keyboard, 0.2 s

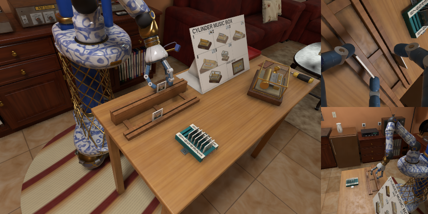R 45 447 637, 34 85 -41, -41 -25 -87, 66, tips 0 -41 146, 36 21 146, -36 21 146. Base. Camera 555, 5 67 74, 100 -7 0

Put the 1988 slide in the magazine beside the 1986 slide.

> f2 x3
